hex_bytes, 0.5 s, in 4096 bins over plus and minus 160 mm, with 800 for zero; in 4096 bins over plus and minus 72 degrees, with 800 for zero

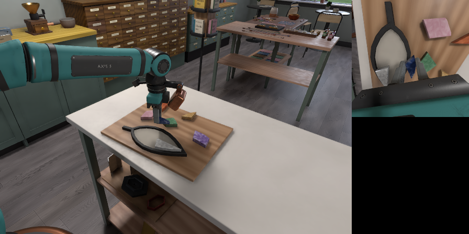R -61 493 728, 0 100 0, 18 0 98, 27. Camera 1427, 1 56 83, 100 -2 0

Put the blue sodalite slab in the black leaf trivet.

A9D74F86280380250BCBA
